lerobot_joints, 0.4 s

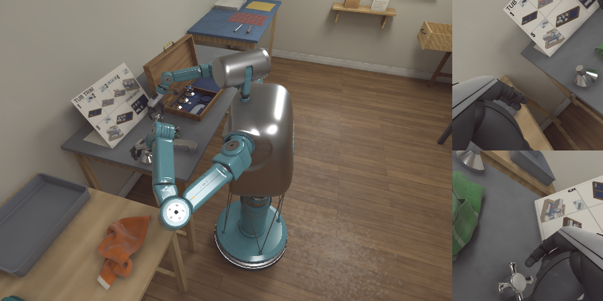R joints 91 47 -84 76 99 -52 -28, 627 -244 866, 0 0 -100, 64 77 0, 37, tips 15 11 124, 15 82 125, 7 43 74. L joints 82 64 -45 136 74 -93 51, 442 239 1022, 0 0 -100, -98 21 0, 96, tips 15 12 123, 21 -106 124, 4 -106 125. Torso joints 226. Base. Camera -1 936 1824, 13 -71 -69, -98 -20 1
{"right_j1.pos": 90.6, "right_j2.pos": 46.9, "right_j3.pos": -84.2, "right_j4.pos": 75.7, "right_j5.pos": 99.4, "right_j6.pos": -52.2, "right_j7.pos": -27.5, "right_grip.pos": 38, "right_thumb_x.pos": 14.8, "right_thumb_y.pos": 11.0, "right_thumb_z.pos": 124.2, "right_index_x.pos": 15.1, "right_index_y.pos": 82.2, "right_index_z.pos": 125.3, "right_middle_x.pos": 6.5, "right_middle_y.pos": 43.1, "right_middle_z.pos": 74.0, "left_j1.pos": 82.3, "left_j2.pos": 64.4, "left_j3.pos": -45.1, "left_j4.pos": 135.9, "left_j5.pos": 73.6, "left_j6.pos": -93.4, "left_j7.pos": 51.3, "left_grip.pos": 100, "left_thumb_x.pos": 15.2, "left_thumb_y.pos": 12.0, "left_thumb_z.pos": 123.1, "left_index_x.pos": 21.2, "left_index_y.pos": -105.7, "left_index_z.pos": 124.2, "left_middle_x.pos": 4.1, "left_middle_y.pos": -106.2, "left_middle_z.pos": 125.3, "t1.pos": 226.3, "forward.pos": 0.0, "left.pos": 0.0, "turn_left.pos": 0.0}

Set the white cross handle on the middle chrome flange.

{"right_j1.pos": 88.8, "right_j2.pos": 46.5, "right_j3.pos": -84.1, "right_j4.pos": 75.0, "right_j5.pos": 98.9, "right_j6.pos": -50.7, "right_j7.pos": -28.4, "right_grip.pos": 38, "right_thumb_x.pos": 14.8, "right_thumb_y.pos": 11.0, "right_thumb_z.pos": 124.3, "right_index_x.pos": 15.2, "right_index_y.pos": 81.9, "right_index_z.pos": 125.3, "right_middle_x.pos": 6.5, "right_middle_y.pos": 43.1, "right_middle_z.pos": 74.1, "left_j1.pos": 82.3, "left_j2.pos": 64.4, "left_j3.pos": -45.1, "left_j4.pos": 135.9, "left_j5.pos": 73.6, "left_j6.pos": -93.4, "left_j7.pos": 51.3, "left_grip.pos": 100, "left_thumb_x.pos": 15.2, "left_thumb_y.pos": 12.0, "left_thumb_z.pos": 123.1, "left_index_x.pos": 21.2, "left_index_y.pos": -105.7, "left_index_z.pos": 124.2, "left_middle_x.pos": 4.1, "left_middle_y.pos": -106.2, "left_middle_z.pos": 125.3, "t1.pos": 226.4, "forward.pos": 0.0, "left.pos": 0.0, "turn_left.pos": 0.0}
